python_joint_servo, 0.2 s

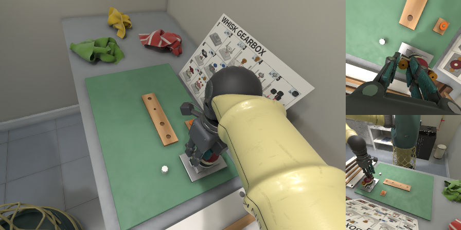R joints 119 53 56 106 104 76 -30, 725 -310 937, 0 0 -100, 97 -25 0, 26. Torso joints 586. Base. Camera 498 -362 1361, 49 35 -80, 70 -71 12
arm.servo_j([2.078, 0.929, 0.970, 1.851, 1.810, 1.319, -0.516])
arm.gripper.move(0.026)
torso.move(0.586)
base.move(0.000, 0.000, 0.000)

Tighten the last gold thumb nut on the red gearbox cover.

arm.servo_j([2.057, 0.939, 0.999, 1.852, 1.799, 1.334, -0.949])
